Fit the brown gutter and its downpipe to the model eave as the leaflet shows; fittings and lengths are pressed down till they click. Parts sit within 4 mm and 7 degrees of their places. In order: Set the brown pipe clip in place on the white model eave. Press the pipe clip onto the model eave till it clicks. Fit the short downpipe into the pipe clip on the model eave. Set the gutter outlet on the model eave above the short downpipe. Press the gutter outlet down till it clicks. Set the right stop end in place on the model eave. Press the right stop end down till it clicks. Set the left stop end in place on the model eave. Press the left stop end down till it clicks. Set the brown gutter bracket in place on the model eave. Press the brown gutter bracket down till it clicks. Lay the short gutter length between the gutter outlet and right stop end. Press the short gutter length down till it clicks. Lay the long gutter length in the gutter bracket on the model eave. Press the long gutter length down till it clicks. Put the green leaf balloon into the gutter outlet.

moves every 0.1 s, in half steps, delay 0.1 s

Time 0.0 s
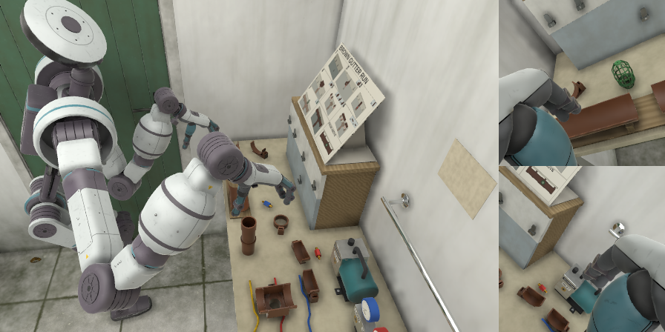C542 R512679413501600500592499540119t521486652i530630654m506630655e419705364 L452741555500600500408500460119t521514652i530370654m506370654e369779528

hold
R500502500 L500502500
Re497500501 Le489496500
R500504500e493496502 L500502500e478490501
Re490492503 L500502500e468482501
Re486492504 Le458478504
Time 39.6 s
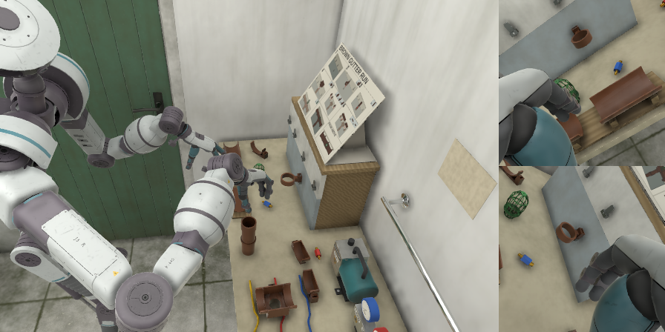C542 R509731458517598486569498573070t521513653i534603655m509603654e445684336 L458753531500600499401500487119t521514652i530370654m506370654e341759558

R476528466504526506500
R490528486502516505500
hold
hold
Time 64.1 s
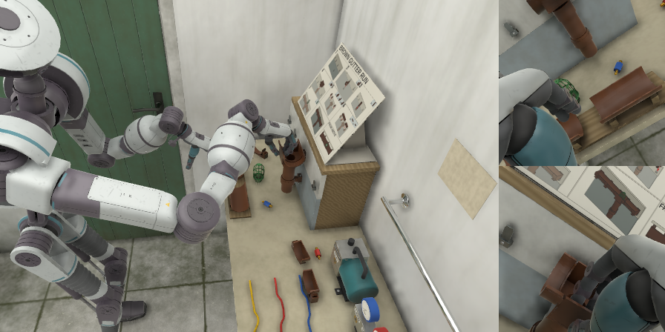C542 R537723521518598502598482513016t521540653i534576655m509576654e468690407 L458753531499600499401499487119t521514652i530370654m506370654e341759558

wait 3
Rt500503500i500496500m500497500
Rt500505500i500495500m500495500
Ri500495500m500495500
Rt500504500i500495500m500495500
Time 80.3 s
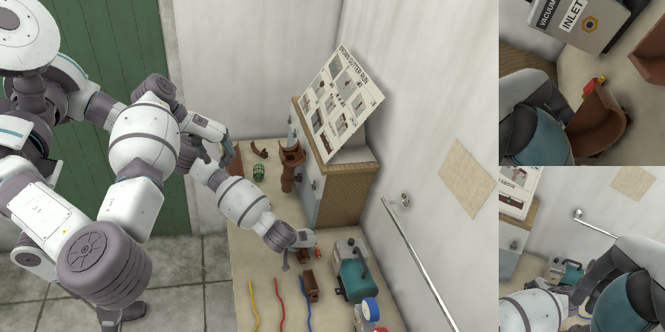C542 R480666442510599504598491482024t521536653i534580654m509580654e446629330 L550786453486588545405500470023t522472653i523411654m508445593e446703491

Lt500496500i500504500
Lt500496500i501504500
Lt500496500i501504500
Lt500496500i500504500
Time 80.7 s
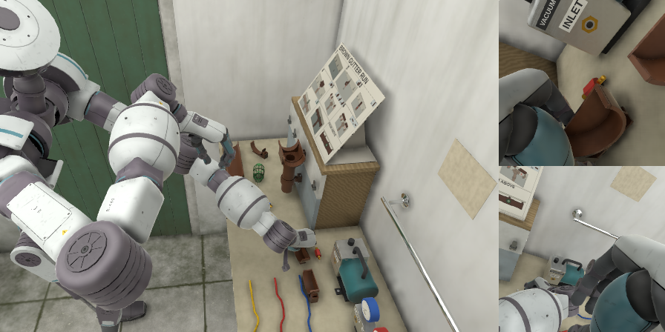C542 R480666442510599504598491482024t521536653i534580654m509580654e446629330 L550786453486588545405500470016t522467653i523416655m508445593e446703491

Lt500496500i500504500
Lt500495500i500504500
Lt499495500i500504500
Lt500499500i500501500
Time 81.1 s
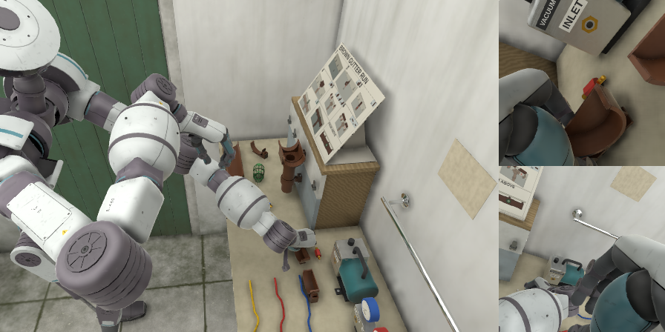C542 R480666441510599504598491482024t521536653i534580654m509580654e446629330 L550786453486588545405500470009t521462654i523420655m508445593e446703491

Lt501492498i501507498m500500498
Lt502485495i503515495m500501496
Lt502480493i503520494
L500498500m500500496
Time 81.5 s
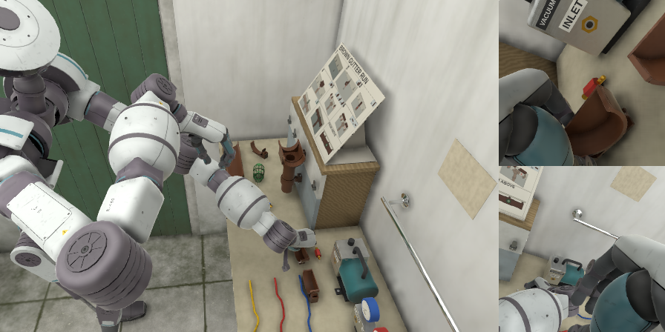C542 R480667442510599504598491482024t521536653i534580654m509580654e446629330 L550786453486588545405500470007t522461653i524422654m509446590e446703491

L500488500t502480494m500500496
L500476500m500500496e509486516
L502464501m500500496e515476522
L502458501e515476524
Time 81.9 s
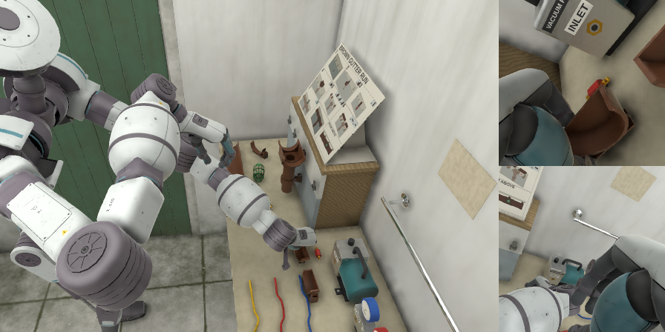C542 R480666441510599504598491482024t521536653i534580654m509580654e446629330 L550783453486588545405500470006t521460653i523422655m509446585e446702492

L499464502m500500496
L498474499
L501484498m500499497
hold
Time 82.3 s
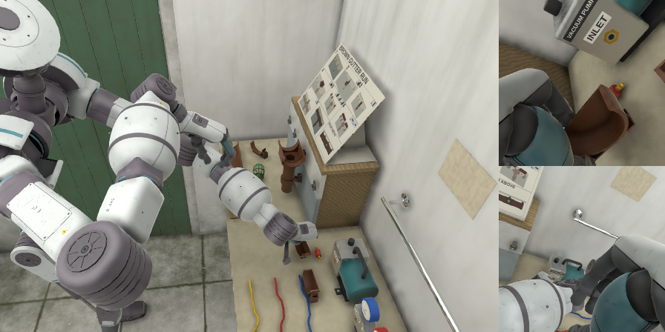C542 R480666442510599504598491482024t521536653i534580654m509580654e446629330 L550776453486588545405500470006t521460653i523422655m509445580e449699497

L500500500
hold
hold
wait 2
L501498503
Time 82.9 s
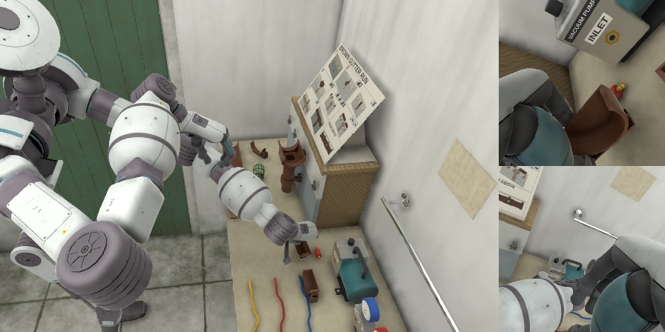C542 R480666442510599504598491482024t521536653i534580654m509580654e446629330 L550776453486588545405500470007t521460653i523422655m509445580e449699497

hold
hold
hold
L498484506498510499500
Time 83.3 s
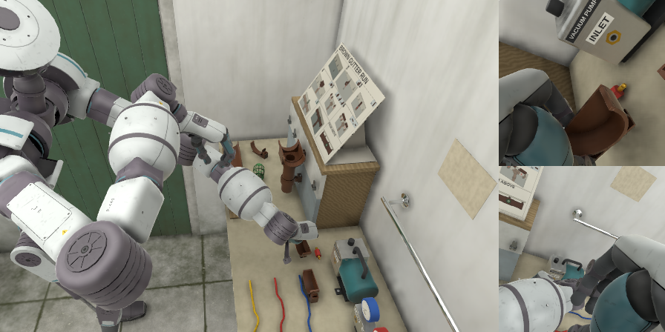C542 R480666442510599504598491482024t521536653i534580654m509580654e446629330 L550775454486588545405500470007t521460653i523422655m509445580e449699497

L497468514498522499500
L498454525498532499500
L497450527499538502500
L496446528499540502500e505480606
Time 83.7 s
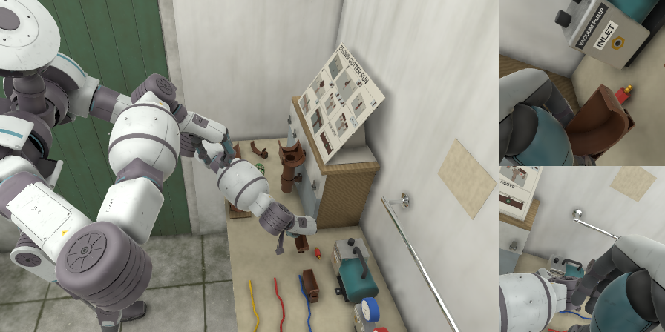C542 R480666442510599504598491482024t521536653i534580654m509580654e446629330 L550768457495588546401500489007t521460653i523422655m509445580e450698514

L499444527498540499500e504476603
L499444527498538499500t504481494m500499499e499474597
L497446527497538501500
L496442528499540502500
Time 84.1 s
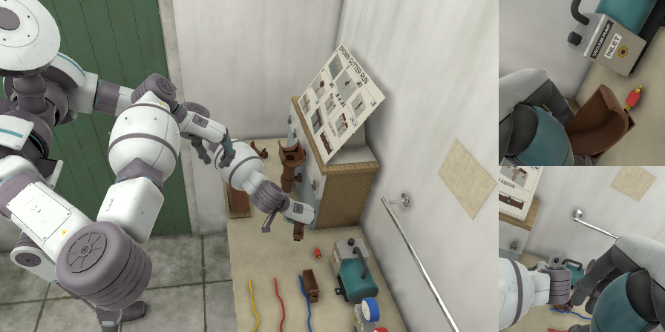C542 R480667441510599504598491482024t521536653i534580654m509580654e446629330 L550759462506589546401500513007t522460653i523422655m509444579e450695529

L498444529497540501500
L496446528498540499500
L498444529498540499500e487464578
L499442527498540499500e488460574
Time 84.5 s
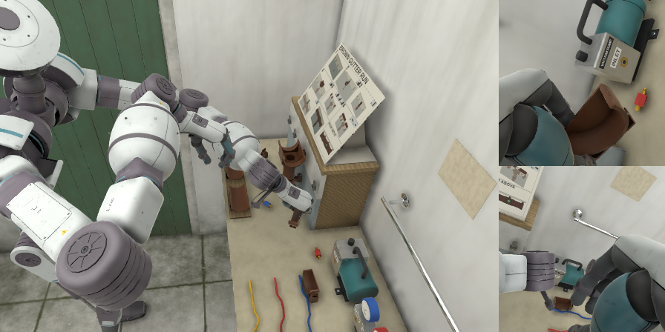C542 R480667442510599504598491482024t521536653i534580654m509580654e446629330 L550746468520589541410501543007t522460653i523422655m509444579e447688550

L499442527497540501500
L498446529499540502500
L500446530499540502500
L503444529497540501500
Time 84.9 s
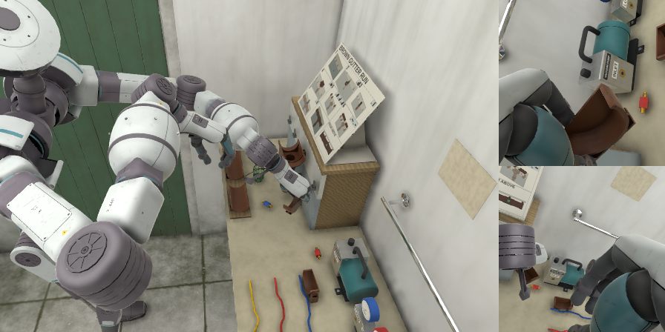C542 R480666441510599504598491482024t521536653i534580654m509580654e446630330 L550737472529589535423501563007t522460653i523422655m509444579e445683560

L503450529497540503500
L507452528497540501500
L510454527497540501500
L514460526497540501500e492464527
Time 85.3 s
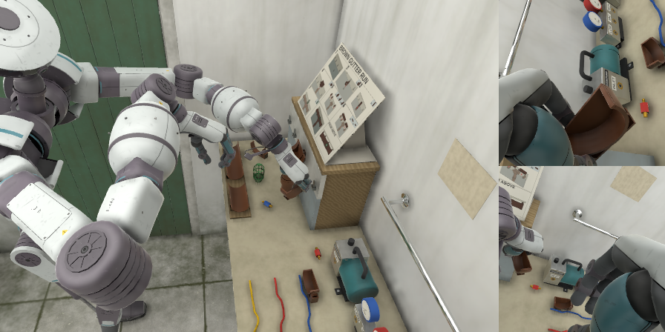C542 R480666442510599504598491482024t521536653i534580654m509580654e446629330 L551726478538590523446501584007t522460653i523422655m509444579e442674572

L518464526499540502500
L526472522499540502500
L531480520497538501500
L533488514497532501500
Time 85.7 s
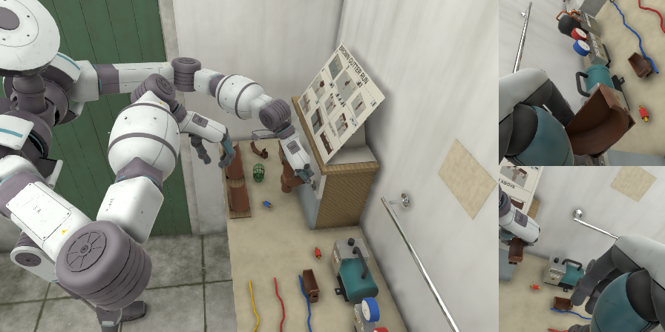C542 R480667442510599504598491482024t521536653i534580654m509580654e446629330 L555721482542590513468501595007t522460653i523422655m509444579e441670574

L529496508498526499500
L518500502500516500500
L508500503
hold
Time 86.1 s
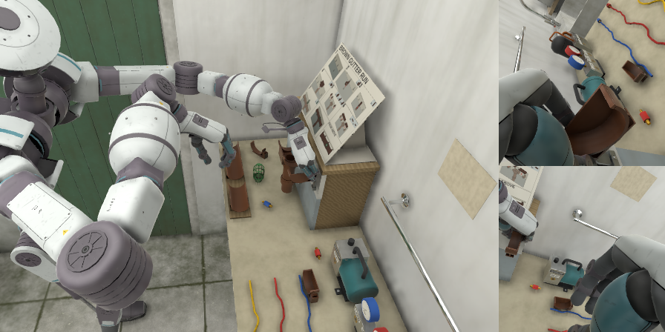C542 R480667442510599504598491482024t521536653i534580654m509580654e446629330 L560720483543590505483502598007t522460653i523422655m509444579e443672570

hold
hold
L508506503501502503500
L514512503502506505500t502481494i503520493
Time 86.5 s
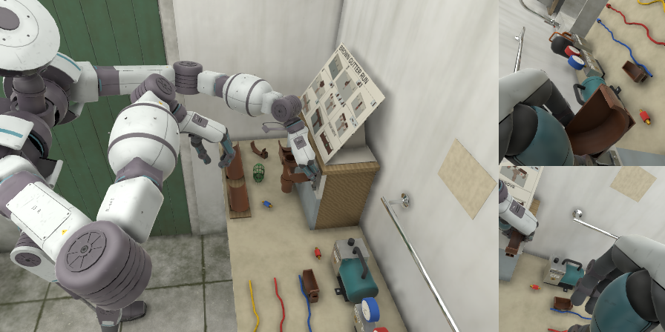C542 R480666442510599504598491482024t521536653i534580654m509580654e446629330 L560720483543590506483502599007t522460653i523422655m509444579e443672569

L512518502
L506518500
L501518503
L500514500e500500500
